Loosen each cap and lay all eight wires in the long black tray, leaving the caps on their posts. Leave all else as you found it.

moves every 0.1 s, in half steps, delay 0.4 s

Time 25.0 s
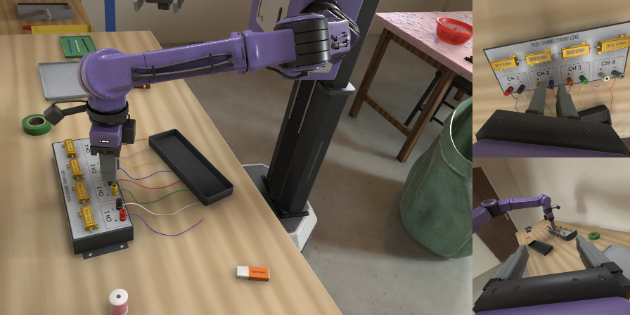C540 R463603517495507400401515506094e492566645 L462642394500600500501500600024e541569414

L500524500500594500500
L500522500500556500500
L500514500
hold
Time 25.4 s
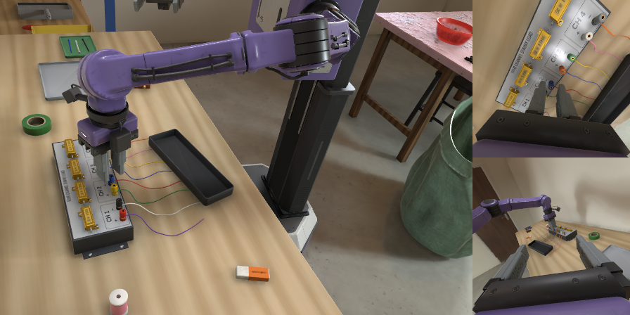C540 R463603517495507400401515506094e492566645 L462643394500600500579500561024e541570414

hold
hold
hold
L500500500500500500476
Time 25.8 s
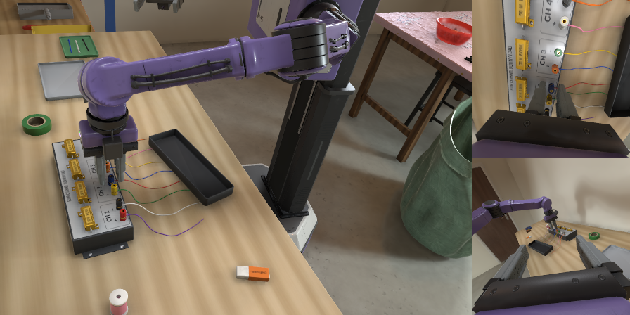C540 R463603517495507400401515506094e492566645 L462645394500600500592500540024e541571413

hold
hold
hold
L500500500500476500500
L500500500500432500500e497496503
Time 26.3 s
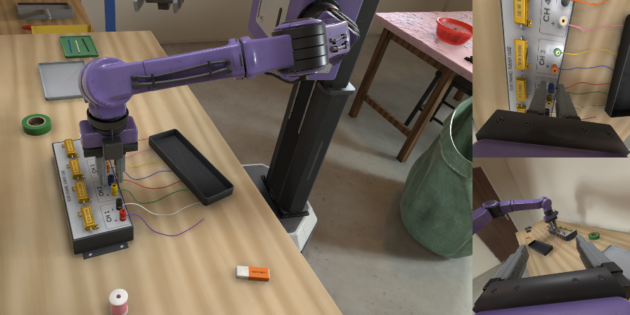C540 R463603517495507400401515506094e492566645 L462646394500600500592500540011e541571413

L500500500500392500500
L500500500500366500500
L500500500500356500500
L500500500500352500500e502498501
L500500500500350500500
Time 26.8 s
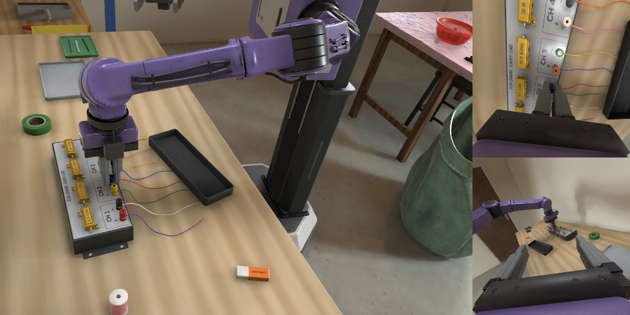C540 R463603517495507400401515506094e492566645 L462646394500600500583500555011e541571414

L500500500500350500500
L500500500500350500500e499496502
L500500500500350500500
L500500500500350500500
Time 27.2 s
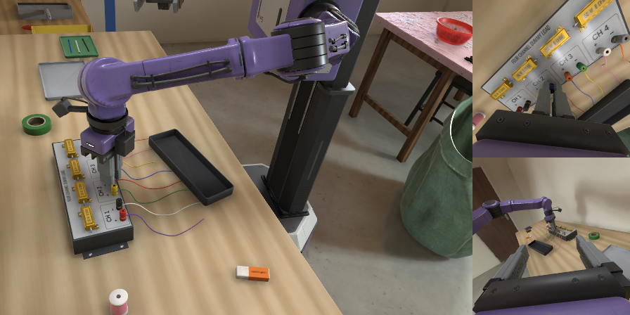C540 R463603517495507400401515506094e492566645 L462646394500600500522500598011e541571414

L500500500500350500500
L502500501500350500500e500496500
L500500500500350500500
L500500500500350500500
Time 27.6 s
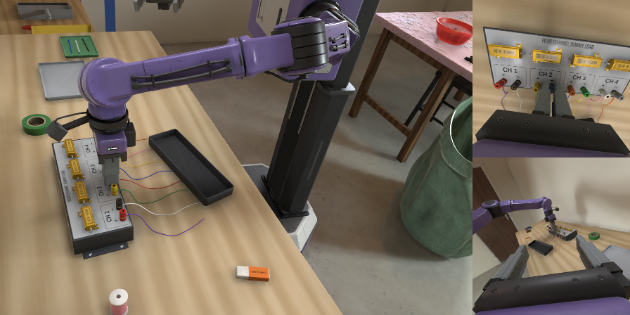C540 R463603517495507400401515506094e492566645 L462646394500600500454500589011e541571414

L499500502500350500500
L499500502500374500513
L499500502501416498500
hold
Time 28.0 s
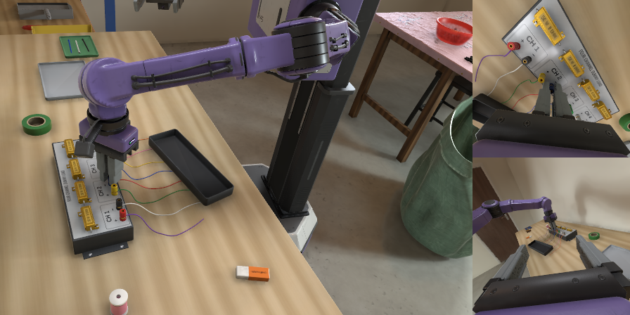C540 R463603517495507400401515506094e492566645 L462645394500600500404500528011e541570414

hold
L502498501500496500500
hold
hold
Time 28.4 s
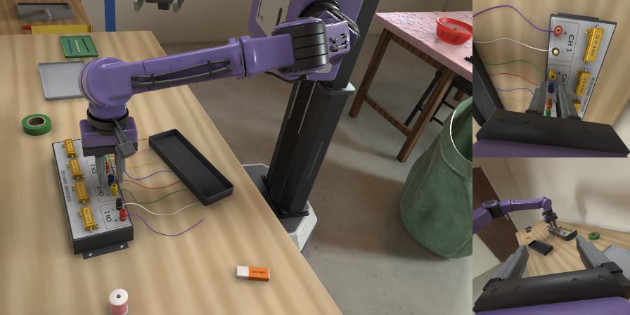C540 R463603517495507400401515506094e492566645 L462646394500600500410500457024e541571414

L501500498
hold
hold
L500500500
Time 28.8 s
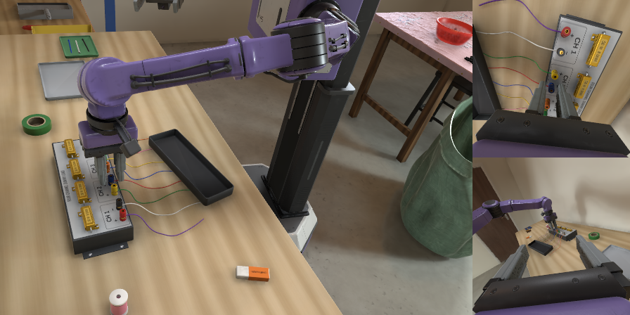C540 R463603517495507400401515506094e492566645 L462645394500600500411500454024e541571414

L491492520500510500500e492488508
L475478552500524500500e484478517
L468470567500556500500
L476476555500594500500
L487486529500626500500
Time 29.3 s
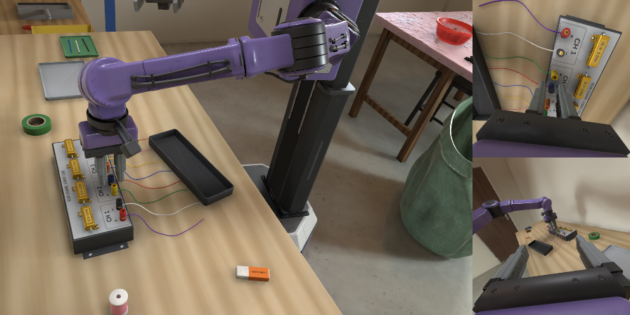C540 R463603517495507400401515506094e492566645 L462645394500600500411500454024e541571413

L496496509500644500500e499498502
L500500500500652500500e500500500
L500500500500654500500
L500498500500656500500
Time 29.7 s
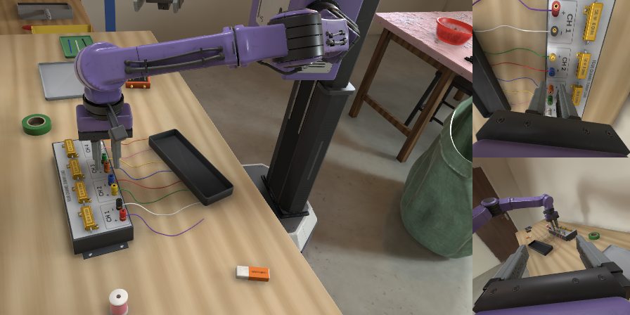C540 R463603518495507400401515506094e492566645 L458642402500600500403500476024e538568416

L500500500500656500500e500500500
L500500500500656500500
L500500500502654501500
L500500500500654500500e500498500
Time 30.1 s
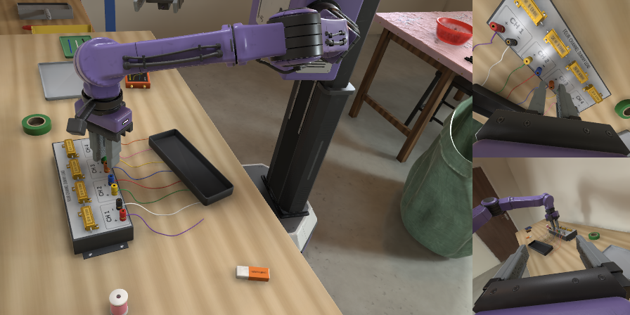C540 R463603517495507400401515506094e492566645 L458642403500600500414500551024e538568416

L500502500500654500500
L500504500500656500500
L500506500500656500500
L500512500500640500500e500504500
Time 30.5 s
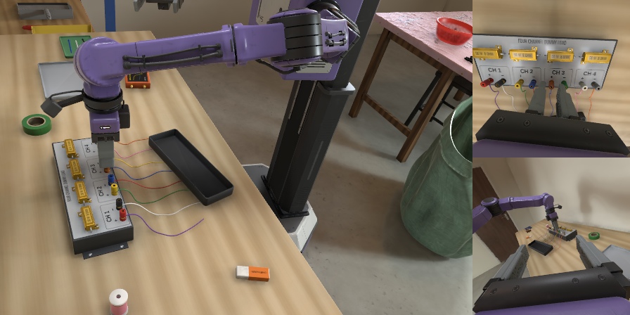C540 R463603517495507400401515506094e492566645 L457642403500600500491500600024e538568416

L500520500500612500500e496506500
L502524501500574500500
L502518501500540500500
hold
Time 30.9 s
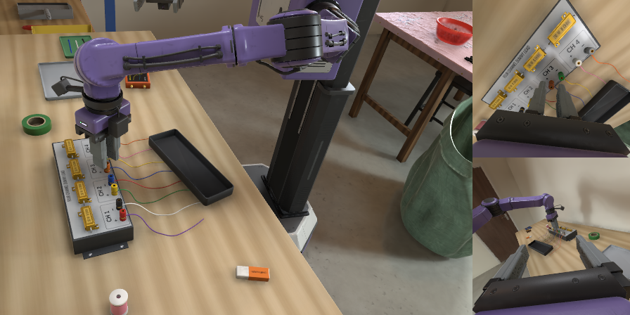C540 R463603517495507400401515506094e492566645 L457642403500600500559500581024e538569416

L500502500500506500500
hold
hold
hold
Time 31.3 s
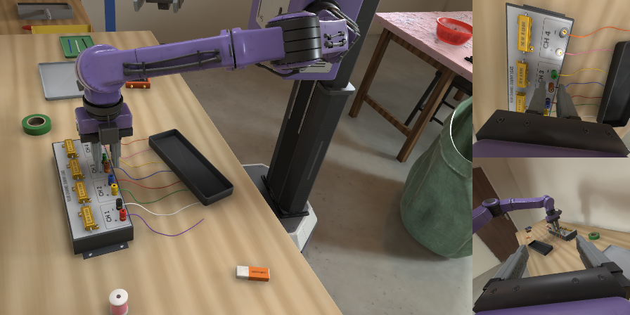C540 R463603517495507400401515506094e492566645 L458645403500600500591500541024e538570415

L500500500500500500476
hold
hold
hold
L500500500500476500500
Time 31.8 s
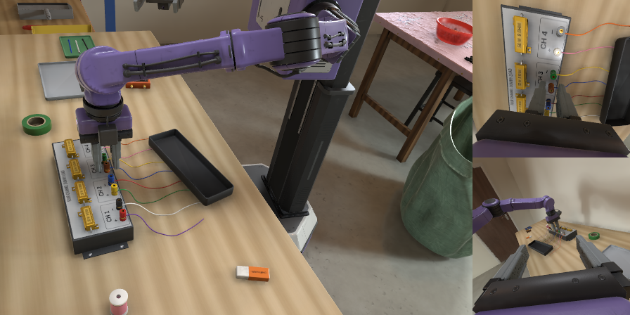C540 R463603517495507400401515506094e492566645 L458645403500600500592500540024e538570415

L500500500500434500500
L500500500500392500500
L500500500500366500500e499498502
L500500500500354500500
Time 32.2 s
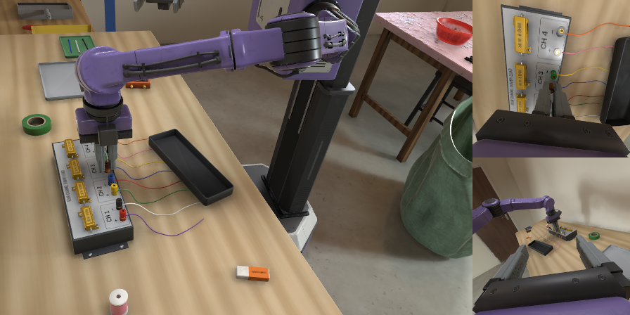C540 R463603517495507400401515506094e492566645 L457645403500600500592500540011e538570415

L500500500500352500500
L500500500500350500500e499496502
L500500500500350500500
L500500500500350500500
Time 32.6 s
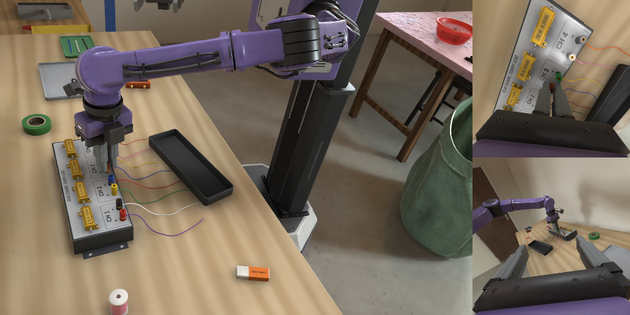C540 R463603517495507400401515506094e492566645 L458645403500600500558500581011e538570415

L500500500500350500500
L500500500500350500500e499498502
L500500500500350500500
L500500500500350500500
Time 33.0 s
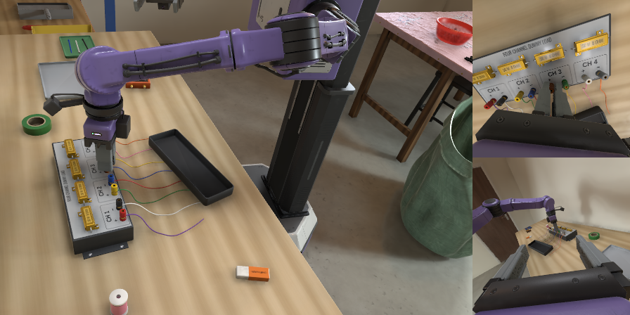C540 R463603517495507400401515506094e492566645 L458645403500600500482500598011e538570416

L500500500500350500500e499496502
L500500500500350500500
L500500500500350500500
L500500500500374500513
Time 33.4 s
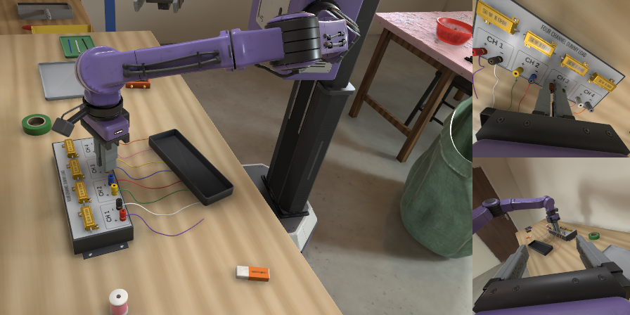C540 R463603517495507400401515506094e492566645 L457645403500600500423500564011e538570416

L500500500500416500500
hold
hold
hold
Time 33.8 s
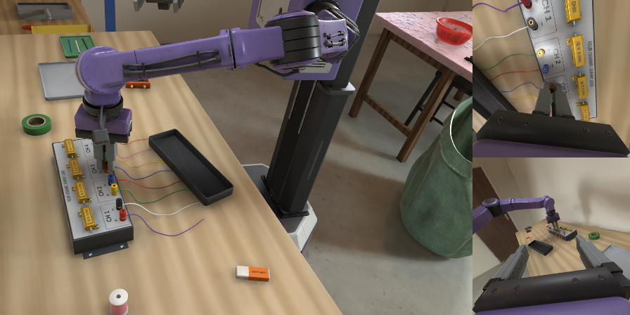C540 R463603517495507400401515506094e492566645 L457645403500600500401500489011e538569416

hold
hold
L489484524500518500500
L480472546500538500500
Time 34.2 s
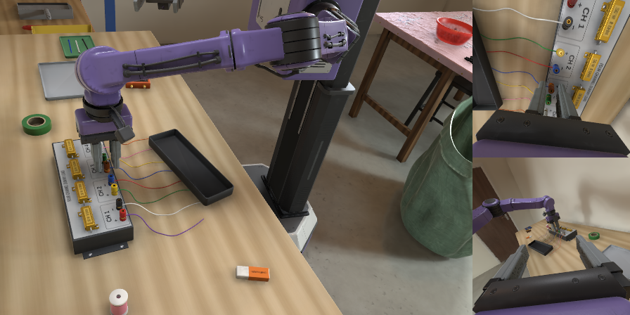C540 R463603517495507400401515506094e492566645 L457645403500600500411500454024e538570416

L479470548500578500500
L486482531500612500500
L494492513500636500500
L499500502500648500500
L500500500500652500500
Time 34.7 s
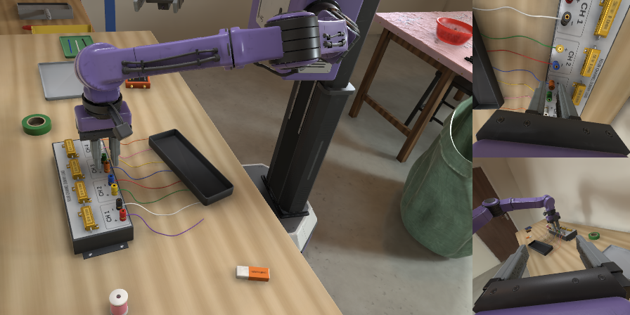C540 R463603517495507400401515506094e492566645 L456643407500600500407500463024e537568417

L500500500500656500500
L499498502500656500500e499498502
L500498500500656500500
L500500500500656500500
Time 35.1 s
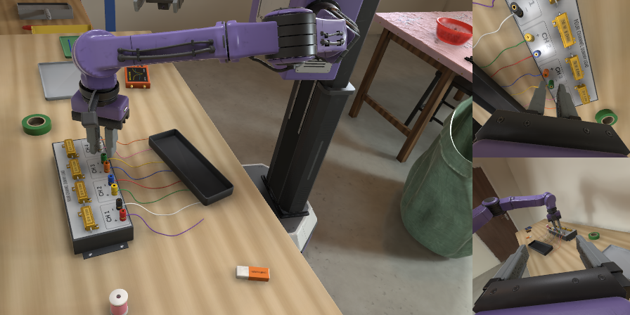C540 R463603517495507400401515506094e492566645 L454642409500600500403500522024e536569417

L500500500500656500500
L500502500500656500500e499496502
L500502500500656500500
L500504500500654500500
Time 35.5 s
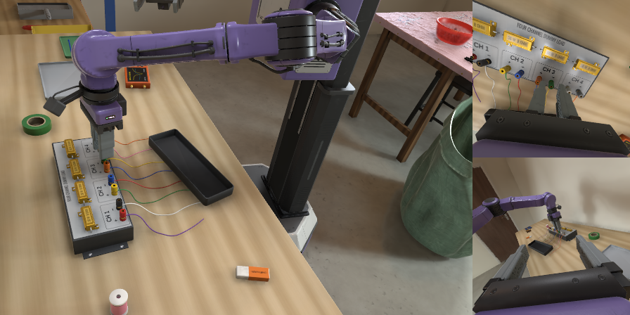C540 R463603517495507400401515506094e492566645 L454641409500600500460500592024e536569417

L500506500500650500500
L500516500500624500500
L500524500500594500500
L500524500500556500500
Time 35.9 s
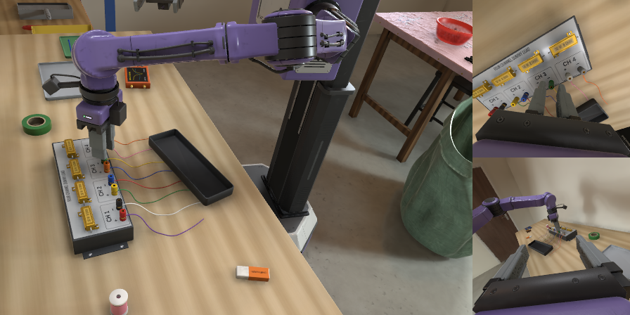C540 R463603517495507400401515506094e492566645 L454642409500600500542500591024e536569417

Le495502502
hold
hold
hold
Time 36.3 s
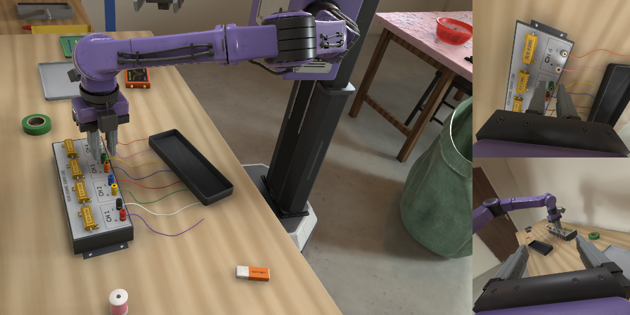C540 R463603517495507400401515506094e492566645 L454644409500600500586500551024e536570417

hold
L502500501500500500476
hold
hold
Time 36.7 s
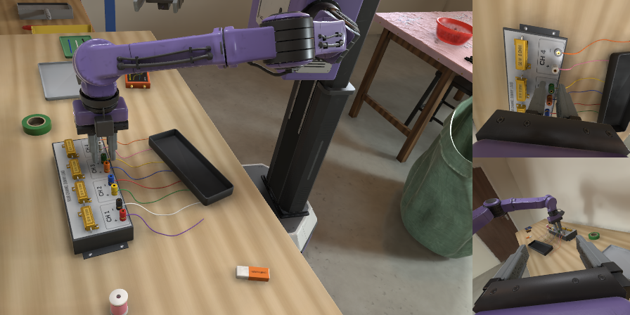C540 R463603517495507400401515506094e492566645 L454646409500600500592500540024e535570417

hold
L500500500500494500500
L500500500500456500500
L500498500500412500500
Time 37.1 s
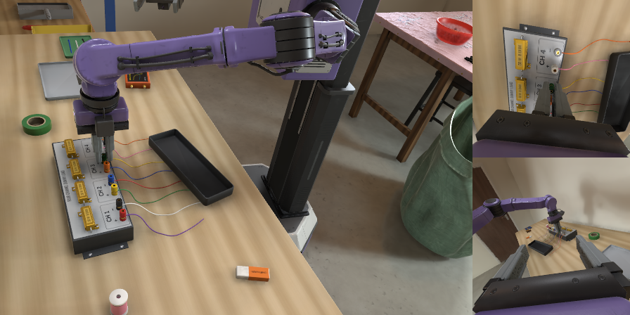C540 R463603517495507400401515506094e492566645 L454646409500600500592500540011e536570417

L500498500500376500500e500500500
L500498500502358501500
L500498500500352500500
L500498500500350500500e499498502
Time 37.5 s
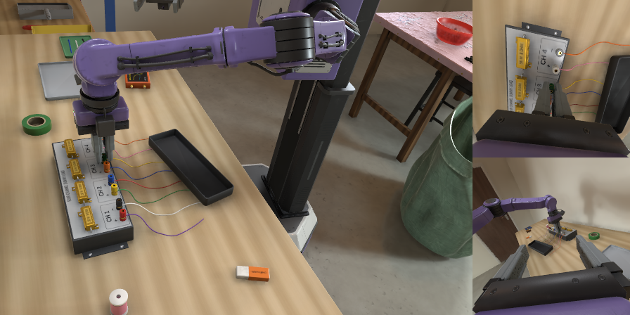C540 R463603517495507400401515506094e492566645 L454646409500600500587500549011e536570417

L500498500500350500500
L500498500500350500500
L500498500500350500500e502498501
L500498500500350500500
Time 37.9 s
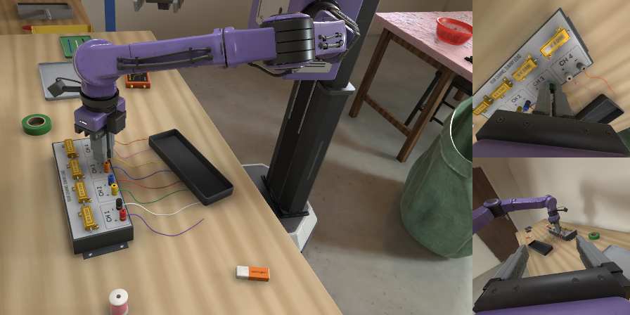C540 R463603517495507400401515506094e492566645 L454646409500600500532500595011e536571417

L500498500500350500500
L500498500500352500500e499496502
L500498500500350500500
L500498500500350500500
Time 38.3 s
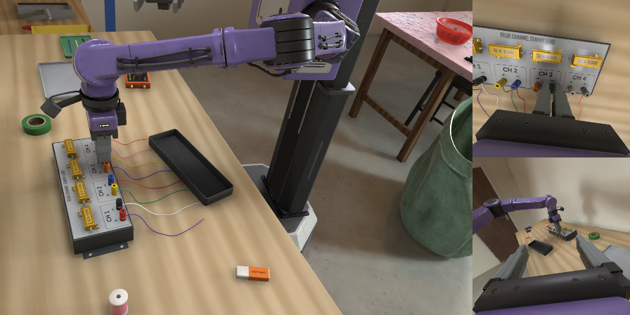C540 R463603517495507400401515506094e492566645 L454646409500600500445500583011e535571417

L500498500500350500500
L500498500500358500513e500498500
L500498500500396500500
L502500501500438500500
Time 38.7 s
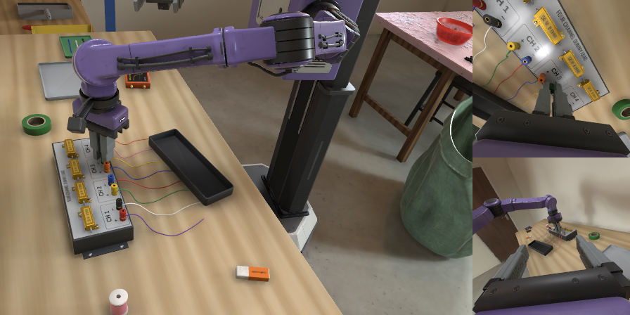C540 R463603517495507400401515506094e492566645 L454646409500600500402500518011e536570417

hold
hold
L500500500
hold
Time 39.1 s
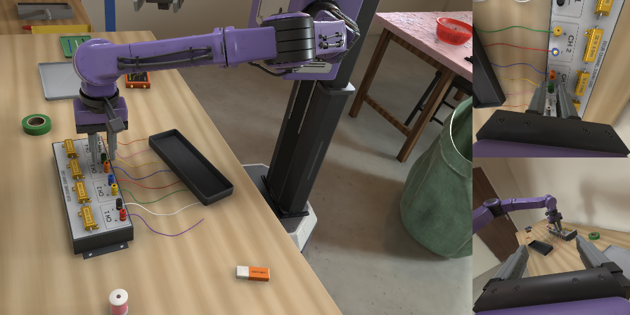C540 R463603517495507400401515506094e492566645 L454645409500600500410500457024e536570417

hold
L484484537500516500500
L472472564500538500500
L471472566500578500500
L481482544500612500500e481488518
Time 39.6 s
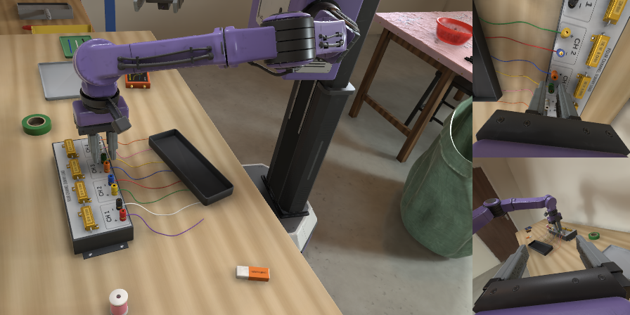C540 R463603517495507400401515506094e492566645 L454645409500600500411500454024e536570417

L492492518500636500500
L498498504500648500500
L500498500500654500500
L500500500500656500500
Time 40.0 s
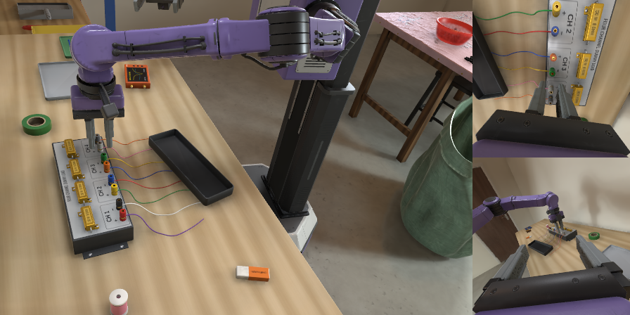C540 R463603518495507400401515506094e492566645 L451642418500600500401500484024e533569419

L499500502500656500500e499498502
L500500500500656500500
L500500500500656500500
L500500500500656500500
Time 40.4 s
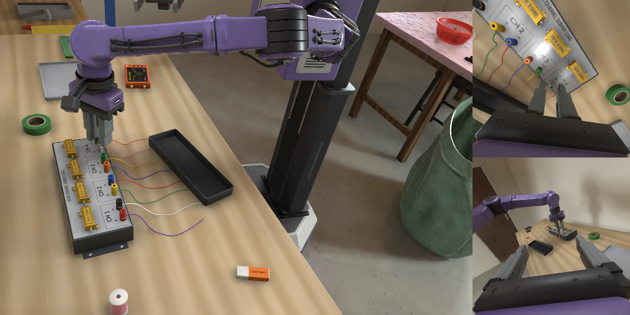C540 R463603517495507400401515506094e492566645 L450641418500600500414500551024e532568420

L500502500500654500500e500500500
L500504500500654500500
L500504500500654500500
L500506500500650500500e497500501
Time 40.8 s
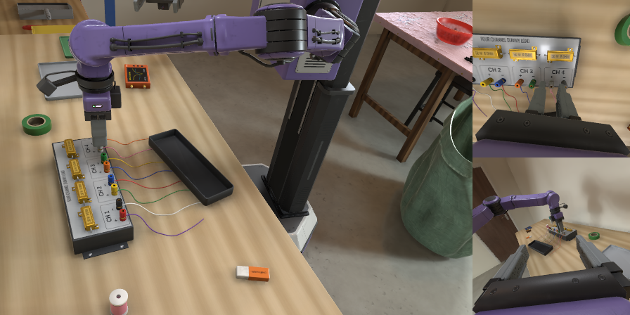C540 R463603517495507400401515506094e492566645 L450642418500600500491500600024e532569420

L500516500500626500500
L500524500500594500500e494500504
L500522500500556500500e494500504
hold
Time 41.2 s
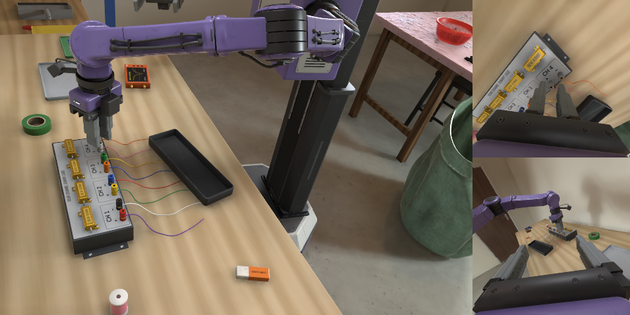C540 R463603517495507400401515506094e492566645 L450642418500600500559500581024e532569420

hold
L500500500502504501500
hold
L500500500
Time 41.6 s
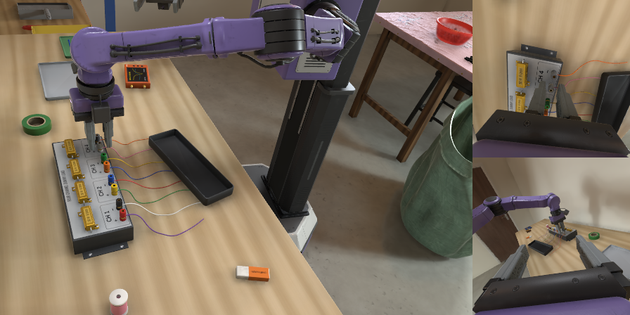C540 R463603517495507400401515506094e492566645 L450645418500600499591500542024e531569420

hold
L500500500500500500476
hold
hold
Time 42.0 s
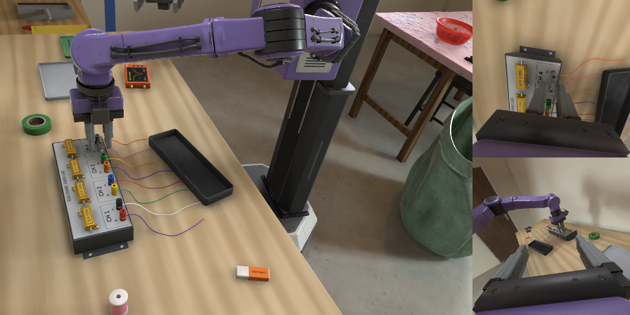C540 R463603517495507400401515506094e492566645 L450645418500600500592500540024e531569420

hold
L500500500500492500500
L500500500500454500500
L500500500500412500500
L500500500500376500500e499498502
L500500500500358500500
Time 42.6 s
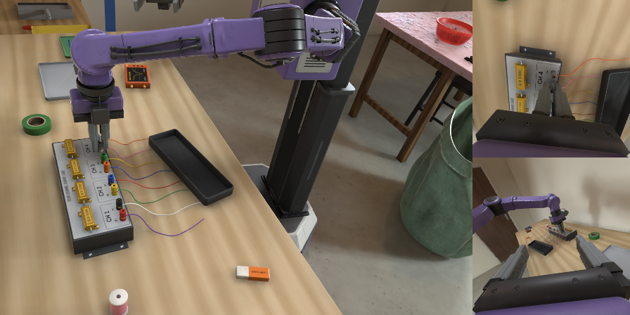C540 R463603517495507400401515506094e492566645 L450646418500600500592500540011e531569420

L500500500500352500500
L500500500500350500500
L500500500500350500500e497496503
L500500500500350500500
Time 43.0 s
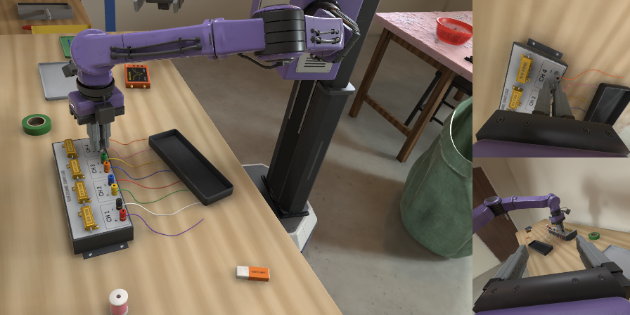C540 R463603517495507400401515506094e492566645 L450645418500600500566500575011e531569420

L500500500500350500500
L500500500500350500500
L500500500500352500500e498496504
L500500500500350500500
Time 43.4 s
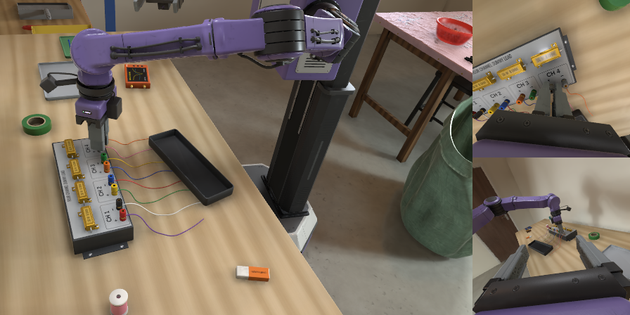C540 R463603517495507400401515506094e492566645 L450645418500600500502500600011e531569420

L500500500500350500500
L500500500500350500500
L500500500500350500500
L500500500500358500513
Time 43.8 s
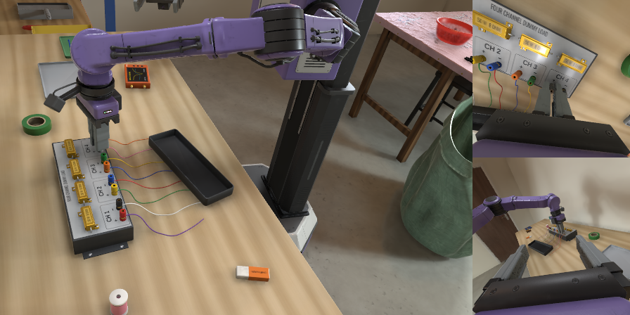C540 R463603517495507400401515506094e492566645 L450645418500600500429500571011e531569420

L500500500502394501500
hold
hold
L500500500500492500500
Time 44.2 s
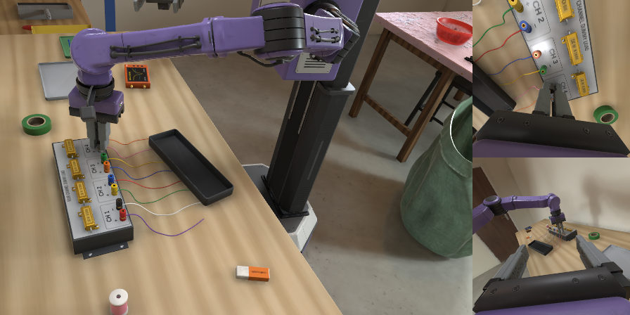C540 R463603517495507400401515506094e493566645 L450645418500600500400500499011e531569421

hold
hold
hold
L489484526500516500500
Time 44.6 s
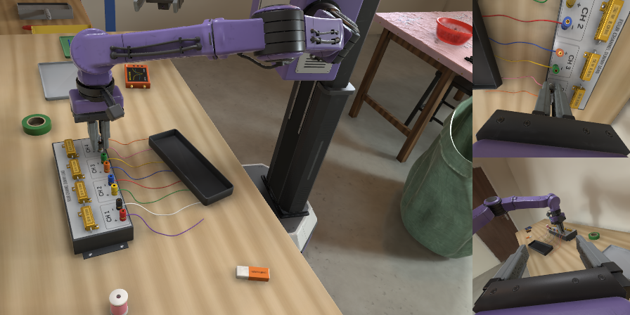C540 R463603517495507400401515506094e493566645 L450645418500600500411500455011e531569420

L480472546500538500500
L479470548500576500500
L486482531500612500500
L494492513500638500500
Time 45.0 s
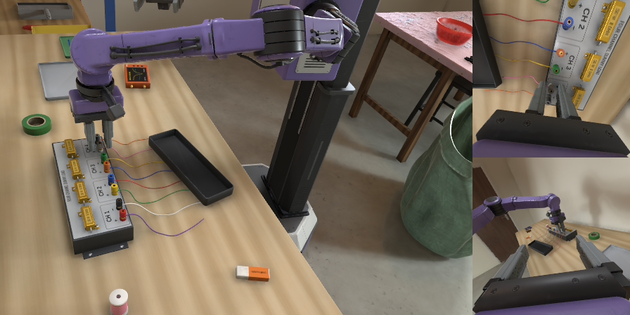C540 R463603517495507400401515506094e493566645 L450645418500600500411500454024e531569420

L498500504500650500500e499498502
L500500500500654500500
L499498502500654500500
L499498502500656500500
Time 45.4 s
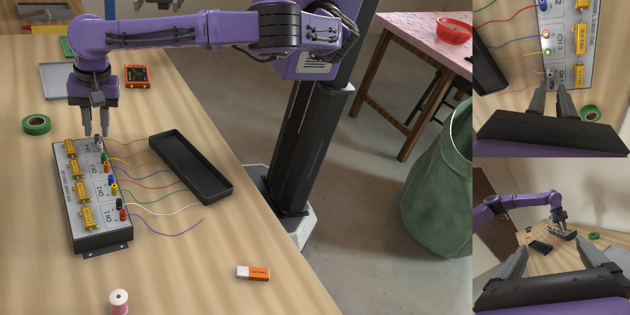C540 R463603518495507400401515506094e493566645 L447642425500600500400500493024e529568422

L500500500500656500500e500500500
L501500498500656500500
L501500498500656500500
L500500500500654500500e499496502
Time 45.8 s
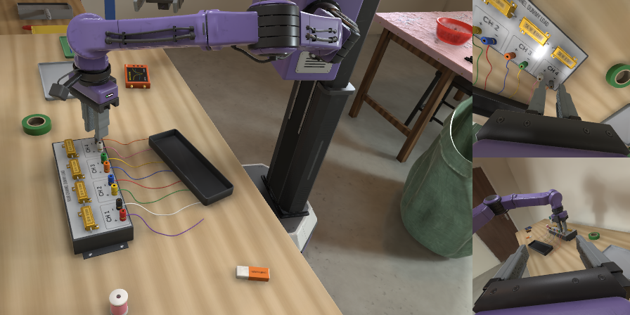C540 R463603518495507400401515506094e492566645 L447641425500600500434500575024e529568422

L500504500500654500500
L500504500500656500500
L500508500500652500500e499498502
L500516500500626500500e496498505
